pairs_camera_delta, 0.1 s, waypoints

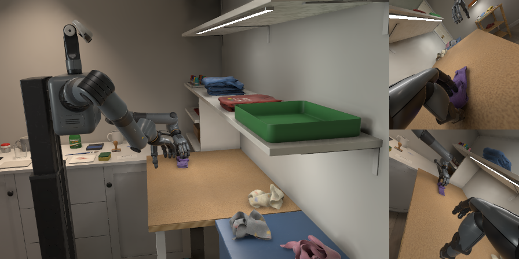R -145 135 1578, 11 92 37, 45 -38 81, 80, tips 17 -2 124, 28 95 124, 6 95 125, -17 95 121. L -80 161 2074, 14 99 2, -45 4 89, 40, tips 16 -13 124, 26 -70 125, 6 -70 125, -15 -69 121. Base. Camera 1463, -4 -97 -22

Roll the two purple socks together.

R: position x=+1 y=+0 z=+0 rotation rx=+0.1 ry=+0.0 rz=+0.0 grip=-1 thumb thumb_x=+0 thumb_y=+0 thumb_z=+0 index index_x=+0 index_y=-1 index_z=+1 middle middle_x=+0 middle_y=+0 middle_z=+0 ring ring_x=+0 ring_y=+0 ring_z=+0 | L: position x=+2 y=+4 z=-2 rotation rx=-0.1 ry=+0.1 rz=-0.2 grip=-17 thumb thumb_x=+1 thumb_y=-6 thumb_z=+0 index index_x=-1 index_y=+5 index_z=+0 middle middle_x=+0 middle_y=+4 middle_z=+0 ring ring_x=+0 ring_y=+3 ring_z=+0
